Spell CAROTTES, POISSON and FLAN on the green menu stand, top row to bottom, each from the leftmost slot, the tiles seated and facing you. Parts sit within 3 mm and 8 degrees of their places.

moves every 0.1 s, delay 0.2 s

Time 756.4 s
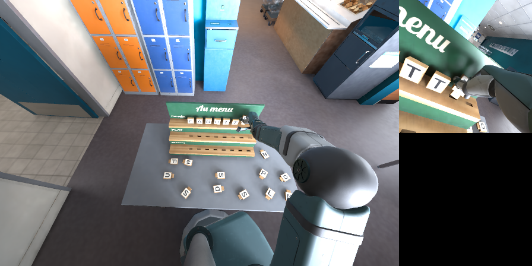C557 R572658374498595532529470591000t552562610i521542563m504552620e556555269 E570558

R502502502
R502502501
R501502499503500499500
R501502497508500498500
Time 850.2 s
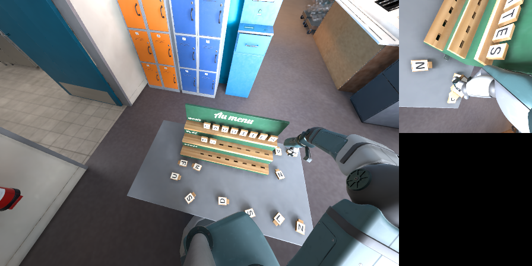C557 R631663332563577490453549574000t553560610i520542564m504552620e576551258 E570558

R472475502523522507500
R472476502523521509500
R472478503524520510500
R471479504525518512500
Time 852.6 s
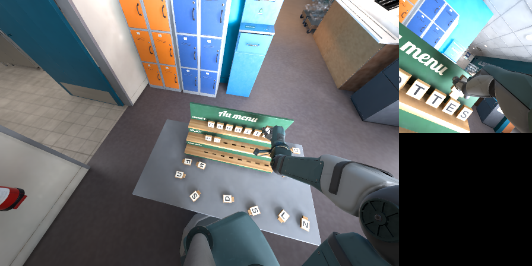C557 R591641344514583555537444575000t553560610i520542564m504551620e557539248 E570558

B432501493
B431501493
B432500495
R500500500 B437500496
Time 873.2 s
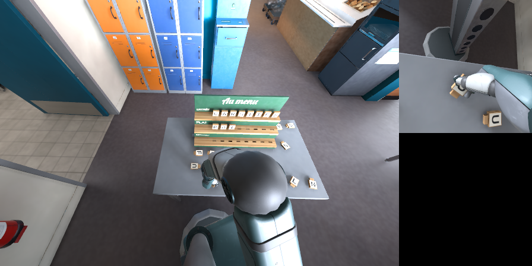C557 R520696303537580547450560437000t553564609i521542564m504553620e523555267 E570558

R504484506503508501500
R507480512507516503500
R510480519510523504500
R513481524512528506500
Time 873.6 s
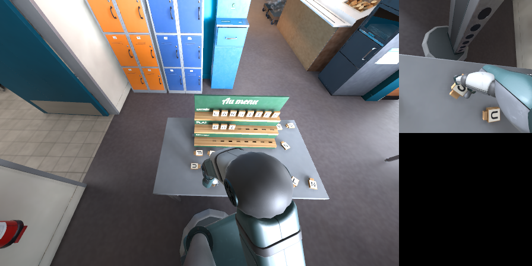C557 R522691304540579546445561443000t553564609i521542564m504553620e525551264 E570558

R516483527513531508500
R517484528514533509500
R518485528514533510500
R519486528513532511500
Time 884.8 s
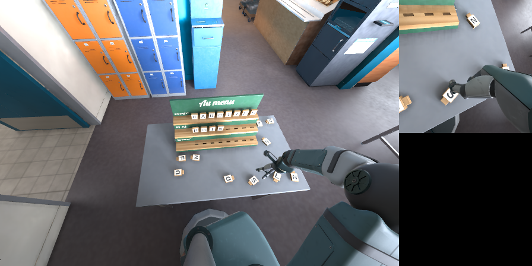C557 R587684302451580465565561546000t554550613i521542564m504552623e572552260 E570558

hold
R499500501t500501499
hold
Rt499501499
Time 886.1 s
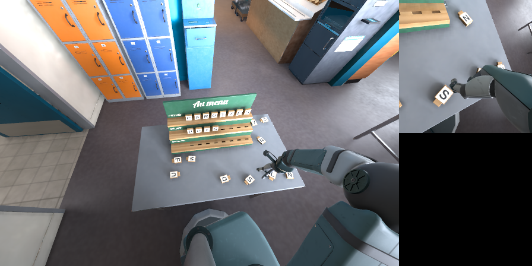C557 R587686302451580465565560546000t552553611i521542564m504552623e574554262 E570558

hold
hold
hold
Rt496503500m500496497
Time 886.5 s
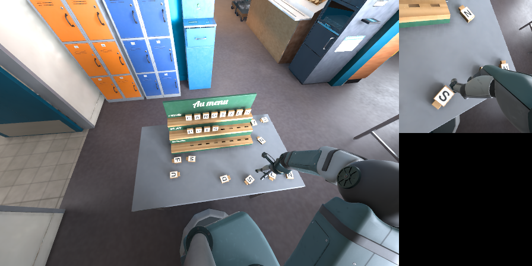C557 R587689302451580465565560546000t552553611i521542564m504552623e574555263 E570558

R500500500t502503498m500493495
Rm500493495
Rt503501498m501495495
Rt502500499m501497496
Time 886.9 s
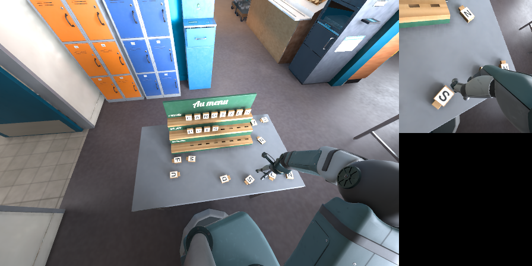C557 R587689302451580465565560546000t554556609i521542564m504545618e574555263 E570558

Rt502500499m500498496
Rt502500498m500498496
Rt502501498
Rt502501498
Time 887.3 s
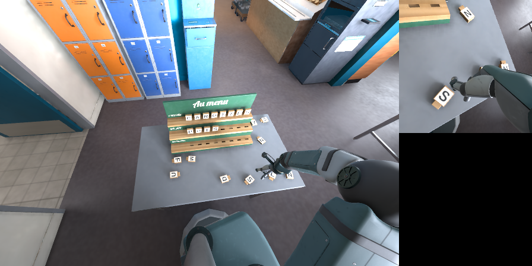C557 R587689302451580465565560546000t556556608i521542564m505542613e574555263 E570558

Rt502501499
Rt503500499
hold
Rt500500501
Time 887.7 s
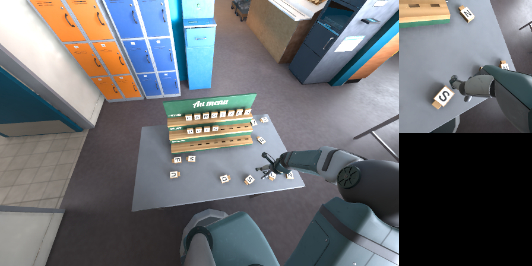C557 R587689302451580465565560546000t559557606i521542564m505541612e574555263 E570558

Rt503500499
hold
hold
hold
Rt501500499
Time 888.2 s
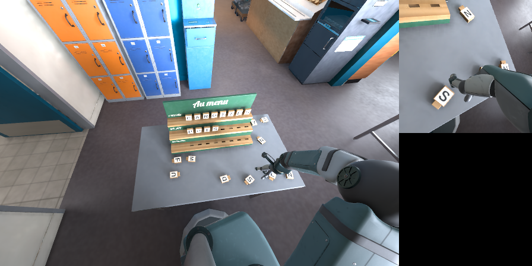C557 R587689302451580465565560546000t562557605i521542564m505541612e574555263 E570558

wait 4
R493502496t501499500
R485504492500501500500
R479506489
R479509489500501500500
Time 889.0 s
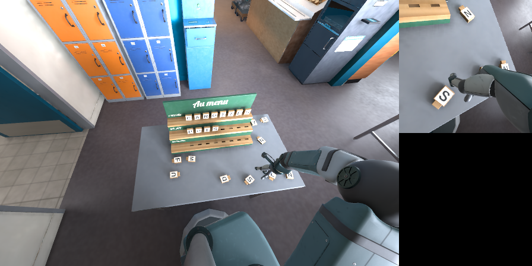C557 R585690301451580465565560546000t564557604i521542564m505541612e573554263 E570558

R482513491
R488517494
R494518497
R498516499
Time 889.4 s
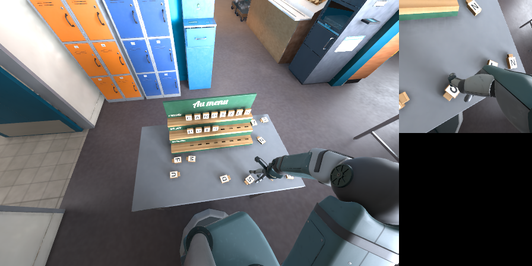C557 R577695297450580466566560545000t564557604i521542564m505541612e571556265 E570558

R500512499
R500508500
R499506501
R499504502
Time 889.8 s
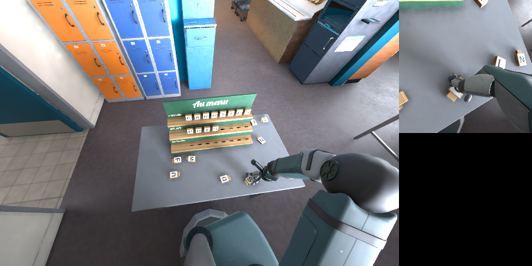C557 R577700297450580465566561545000t564557604i521542564m505541612e572559268 E570558

R499503502
R499502501
R499502500
R499502500
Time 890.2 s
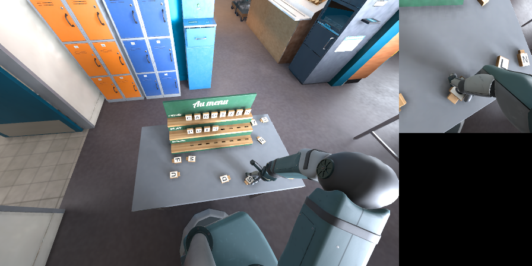C557 R576702297450580466566560545000t564557604i521542564m505541612e572561269 E570558

Rm500501501
R500501500i499500500m499502502
Rm499503503
Rm499504503
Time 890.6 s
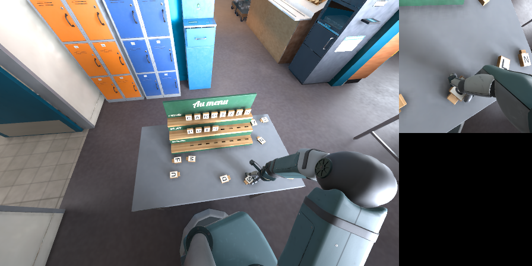C557 R576702298450580466566560545000t564557604i520542564m506540611e572561270 E570558

Rt492507500
hold
Rt492507500
Rt492507499
Rt492507499
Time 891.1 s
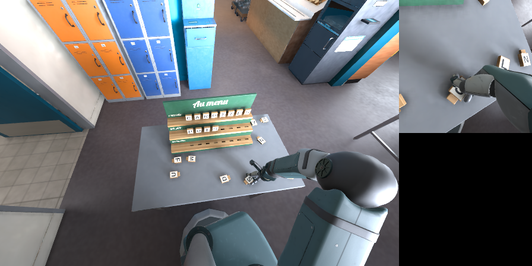C557 R576702298450580466566560545000t557562604i520542564m505541612e572561270 E570558

Rt492506499
hold
Rt495504499m500502501
Rm500501500
Rm500500499
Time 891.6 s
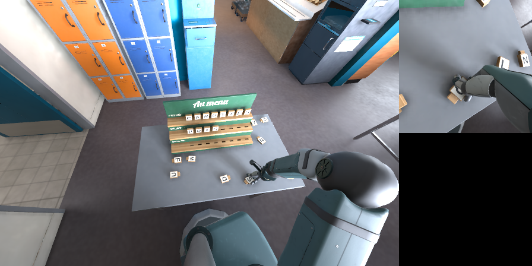C557 R576702298451580466566560546000t554563605i520542564m505542612e572561269 E570558

hold
hold
R499500499
R499497500
R500493500
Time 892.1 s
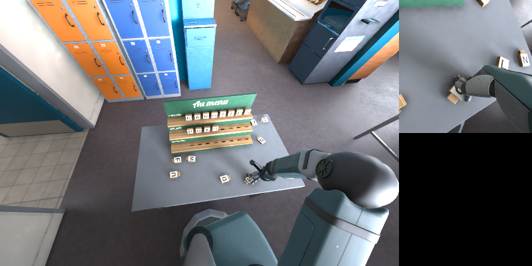C557 R576702298451580466566560546000t555563605i520542564m505542611e572560269 E570558

R500489500
R500487499
R500487500
R500492500
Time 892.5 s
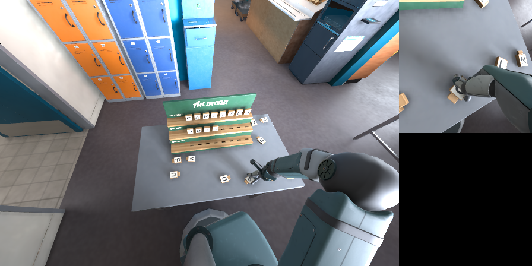C557 R576698298450580466566560545000t555564605i520542564m505543612e571558267 E570558

R500497500
hold
hold
hold
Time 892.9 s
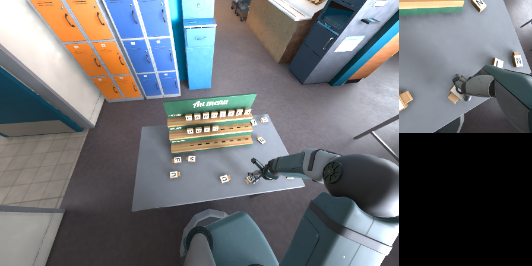C557 R576696298450580466566560545000t555564605i520542564m505543612e570556266 E570558

Rt494502501m500505504
hold
Rm500505503
Rm500504503
hold
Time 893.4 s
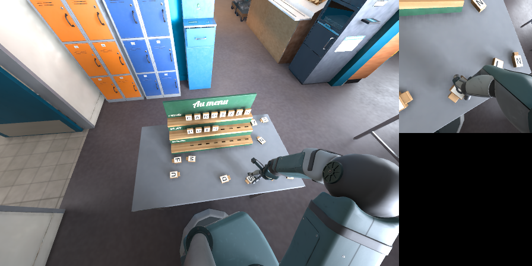C557 R576696298450580466566560545000t554564606i520542564m505548616e570556266 E570558

Rm500499501
Rm500497500
hold
hold
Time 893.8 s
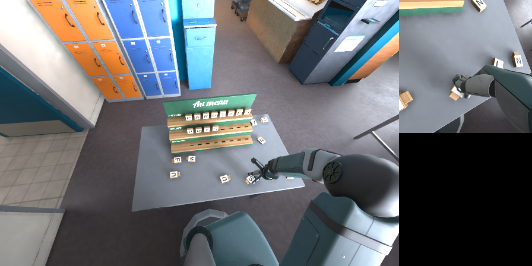C557 R576696298450580466566560545000t554564606i520542564m505551619e570556266 E570558

R499492503501498499500
R497484507504497498500
R492477515508494497500
R487475523512490495500
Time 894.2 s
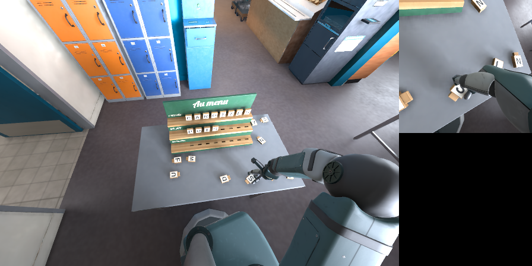C557 R576694298451580466565559547000t554563606i520542564m504550619e569554264 E570558

R483475532516487493500
R481476537519485492500
R479477540521485492500
R478478540521486492500
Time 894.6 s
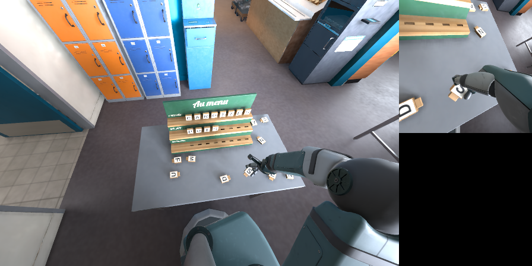C557 R571684310463590476561543567000t554563606i520542564m504550619e561547260 E570558

R477480540522486492500
R478481540522487492500
R478482541523487492500
R478483540523488492500
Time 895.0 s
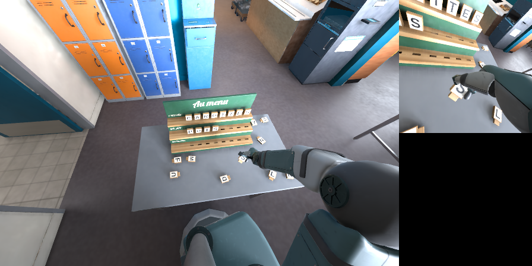C557 R563675327478597498548513587000t554564606i520542564m504549619e554545259 E570558

R477484540523489492500
R478485541523489492500
R479487542523490491500
R479489541522491492500
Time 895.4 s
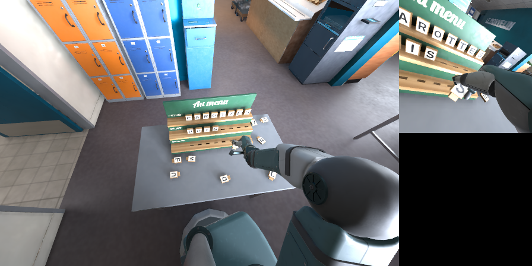C557 R555668345488596526532479592000t554564606i520542564m504549619e550547263 E570558

R480494539520492493500
R483499536518494494500
R488504529513496496500
R493508521507498498500
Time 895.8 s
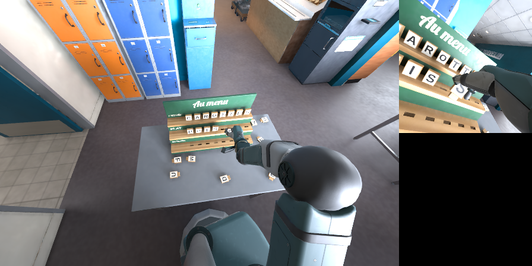C557 R547664363494586551517450585000t554564606i520542564m504549619e547556272 E570558

R497506511503499499500
R499502504
hold
hold
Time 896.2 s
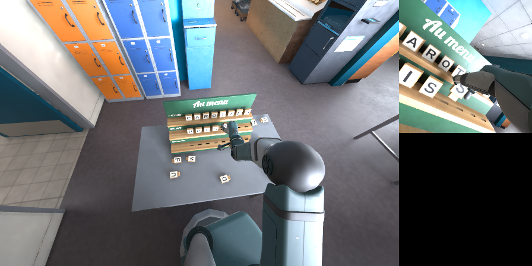C557 R545666371495581559512442581000t554564606i520542564m504549619e546562276 E570558

hold
R497502502494499500500
R494504505487499501500
R494505508484500502500
R496507510485500502500
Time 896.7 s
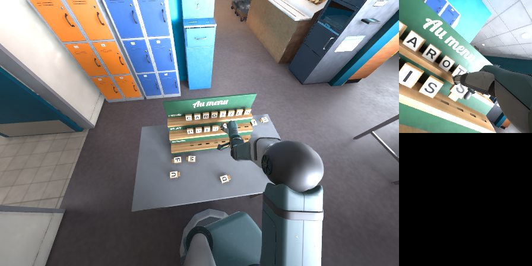C557 R544666371494584554512446584000t554564606i520542564m504549619e545561275 E570558

R499507510489501502500
R501508509493501501500
R503507507
R503505506
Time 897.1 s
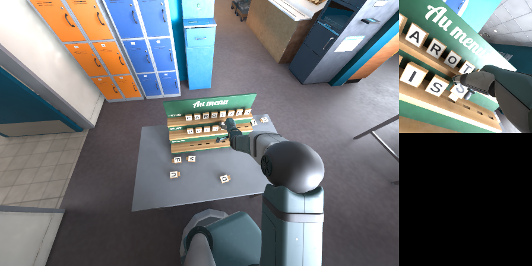C557 R542670375492592538514463592000t554564606i520542564m504549619e545562276 E570558

R503504505
R502504504
R502503503
R502502503500500500500
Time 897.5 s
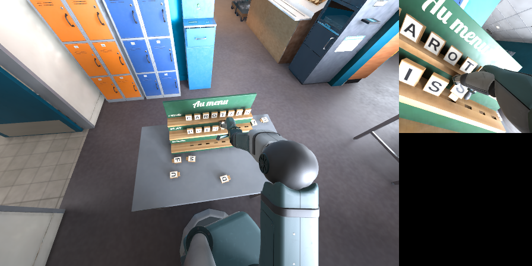C557 R543672377492593537514465592000t554564606i520542564m504549619e546564278 E570558

R501502502
R501502501
R501502499504500499500
R501503498508500499500
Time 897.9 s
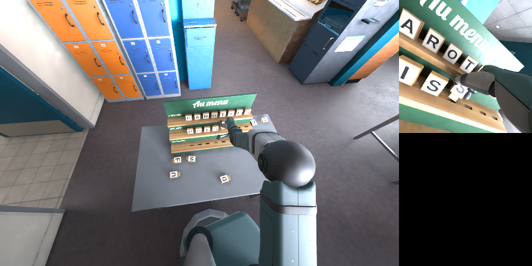C557 R544673378493593537514465592000t554564606i520542564m504549619e546565278 E570558

R501504496512499498500
R500504495513499497500
R500502496509499498500
hold
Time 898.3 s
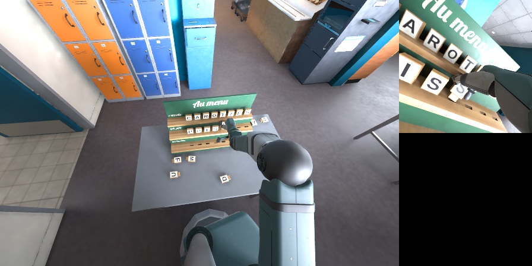C557 R544674378494588548513453587000t554564606i520542564m504549619e546568280 E570558

R500500500
hold
R500500500501500499500
R499502498505499497500
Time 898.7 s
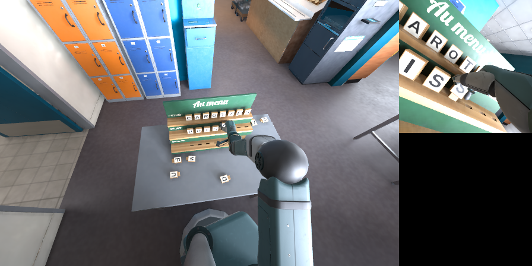C557 R544674377495585552512448585000t554564606i520542564m504549619e546568280 E570558

R499504496510498496500
R498505495511498495500
R499505496510498495500
R499505497507499496500
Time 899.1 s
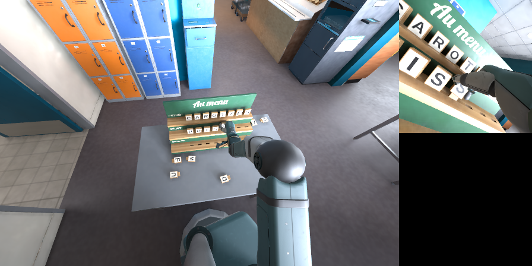C557 R544675376497580560508441580000t554564606i520542564m504549619e546572282 E570558

R500504498504499498500
R500502499502500499500
R500501499
hold
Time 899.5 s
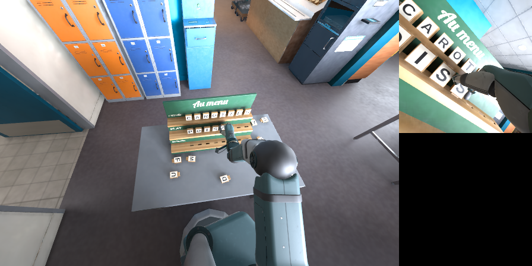C557 R544677376500575566504434575000t554564606i520542564m504549619e546575284 E570558

hold
Rt502490505m500502502
Rm500503502
Rt506491504
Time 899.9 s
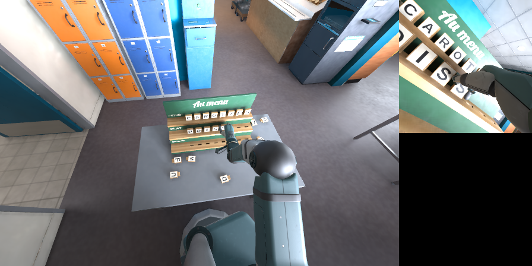C557 R544677376500575567503433575000t554563606i520542564m504549619e546575284 E570558

Rt506492502m501501502
Rt507492501m501499501
Rt510491500m500499501
Rt507489501m499500501
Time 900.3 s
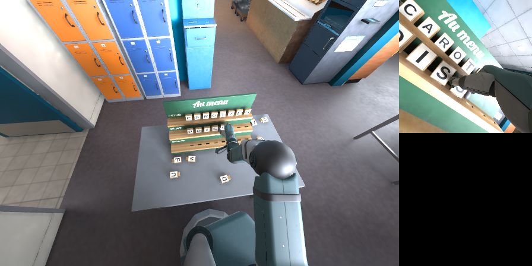C557 R544677376500575567504433575000t559553611i520542564m505552622e546575284 E570558

Rt508490501
Rt508490500
Rt509490500
hold
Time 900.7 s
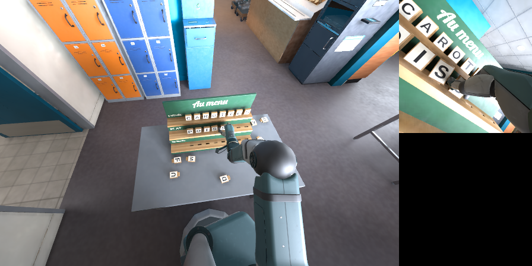C557 R544676376500574567504433574000t562549612i520542564m504552623e545575284 E570558

Rt509490500
R498501497t506478503
R502501488498501501500t506479503
R509501477495502503500t506480502
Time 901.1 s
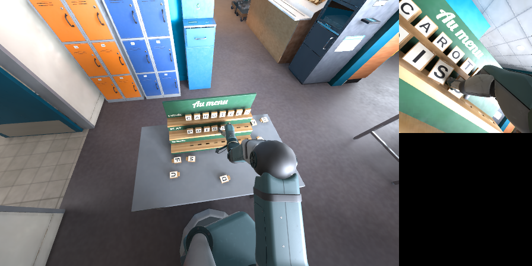C557 R544676376500574567504433574000t563548613i520542564m504552623e546575284 E570558

R521501469491506507500t504493499
R533503465486510511500t498502500
R540504465483513515500
R542505467482515516500m500501501
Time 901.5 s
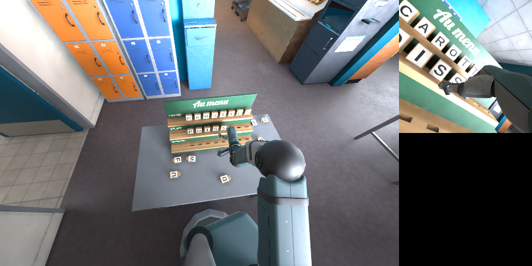C557 R551677366498580560514441580002t568529615i520542564m504552623e550568280 E570558

R544505469482517517500
R545504471482518517500
R545503473482519517500
R544502475483520517500
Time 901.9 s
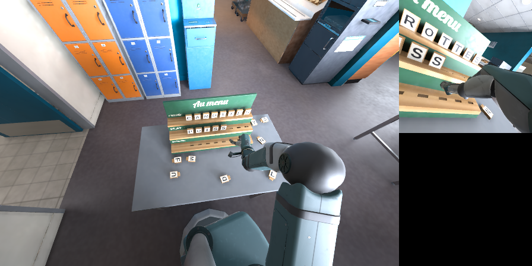C557 R567680351488591540543469584000t566533615i520542564m504552624e558559272 E570558

R545501477484522517500
R545501479484522517500
R545500481484523516500
R546500482485523516500
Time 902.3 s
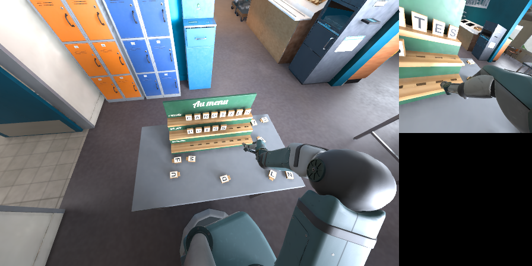C557 R583681341474594524570501571000t566533615i520542564m504552624e566554266 E570558

R546500484486523515500
R546500485486523514500
R546500487487523513500
R546500488488522512500
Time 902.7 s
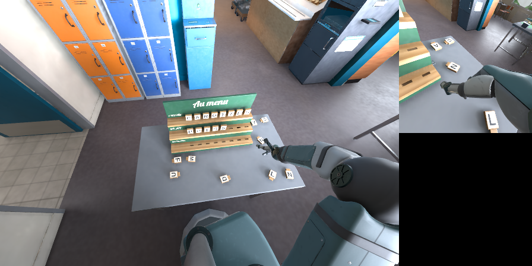C557 R600681334459590515586532541000t566533615i520542564m504552624e575556263 E570558

R545502489488522512500
R544503490488521511500
R541504492489519510500
R536505493491517508500
